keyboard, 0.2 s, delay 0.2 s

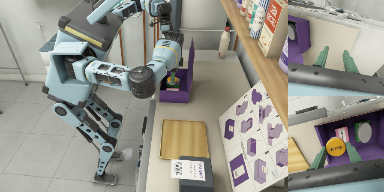R 129 646 985, 0 100 0, 12 0 99, 52. L 132 621 1338, 12 97 -21, 14 19 97, 40. Base. Camera 1631, -2 61 79, 100 3 0

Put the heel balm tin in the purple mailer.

R> d1 f26 w3 x3
